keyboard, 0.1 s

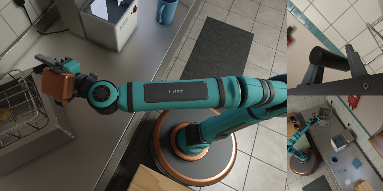R -278 502 313, -88 0 47, -23 87 -43, 37. Camera 1744, 5 92 40, 100 -6 0

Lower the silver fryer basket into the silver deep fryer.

> f14 x6
